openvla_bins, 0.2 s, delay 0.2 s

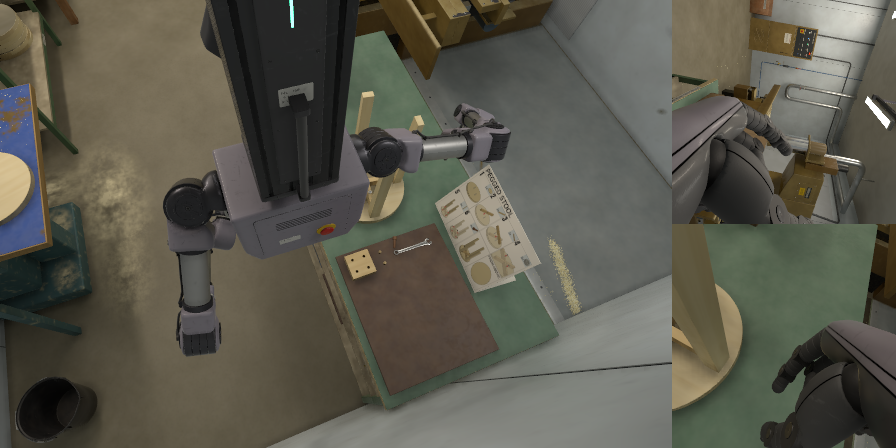R 422 -276 1552, -17 74 66, -29 -67 68, 16, tips 15 25 125, 22 68 125, 5 44 74, -11 40 66, -27 38 59. L -306 -177 1204, 53 -80 -29, 47 56 -68, 40, tips 15 -9 125, 24 -84 126, 5 -43 74, -11 -40 66, -27 -37 59. Base. Camera 2409, 5 -40 -92

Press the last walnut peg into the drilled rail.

111 161 135 129 108 110 41 128 128 128 128 128 128 128 128 128 128 128 128 128 128 128 128 128 128 128 128 128 107 128 128 128 128 128 128 128 128 128 128 128 128 128 128 128 128 128 128
